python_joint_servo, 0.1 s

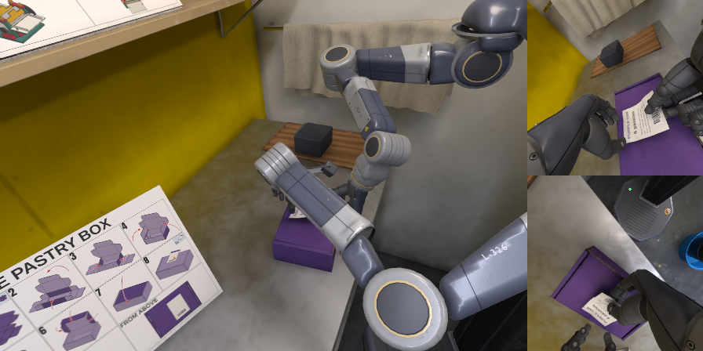R joints 18 83 -110 114 52 -85 -64, 419 -81 103, 86 -20 -48, -46 11 -88, 0, tips 16 40 124, 23 52 125, 7 50 122, -10 43 56, -22 42 51. L joints 9 62 -66 69 78 -71 -39, 499 -83 115, -1 0 -100, -3 100 0, 31, tips 15 -24 124, 21 -70 126, 4 -70 126, -12 -70 122, -27 -73 109. Torso joints 637. Base. Camera 458 470 640, 15 -78 -61, -99 -9 -12
right.servo_j([0.312, 1.450, -1.926, 1.981, 0.911, -1.482, -1.108])
right.gripper.move(0.000)
right.move_thumb(0.016, 0.040, 0.124)
right.move_index(0.023, 0.052, 0.125)
right.move_middle(0.007, 0.050, 0.122)
right.move_ring(-0.010, 0.043, 0.056)
right.move_little(-0.022, 0.042, 0.051)
left.servo_j([0.159, 1.090, -1.153, 1.202, 1.367, -1.232, -0.683])
left.gripper.move(0.031)
left.move_thumb(0.015, -0.024, 0.124)
left.move_index(0.021, -0.070, 0.126)
left.move_middle(0.004, -0.070, 0.126)
left.move_ring(-0.012, -0.070, 0.122)
left.move_little(-0.027, -0.073, 0.109)
torso.move(0.637)
base.move(0.000, 0.000, 0.000)

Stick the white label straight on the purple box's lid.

right.move_thumb(0.017, 0.052, 0.119)
right.move_index(0.022, 0.047, 0.124)
right.move_middle(0.005, 0.043, 0.118)
right.move_ring(-0.010, 0.042, 0.056)
left.servo_j([0.126, 1.056, -1.163, 1.176, 1.339, -1.185, -0.699])
left.move_thumb(0.015, -0.023, 0.124)
left.move_index(0.021, -0.070, 0.125)
